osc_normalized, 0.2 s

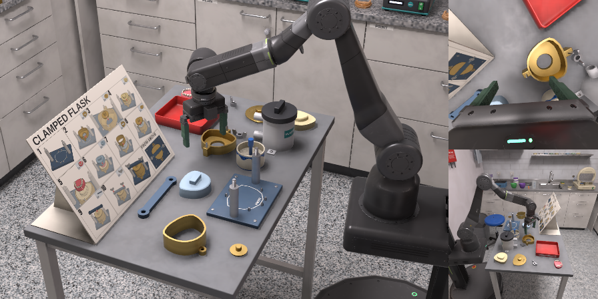R 592 7 71, 0 0 -100, -68 -73 0, 110. Camera 141 1516 1063, 21 -81 -55, -97 -25 -1

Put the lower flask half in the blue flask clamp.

[0.000, -0.048, 0.034, -0.001, 0.004, 0.187, -1.00]
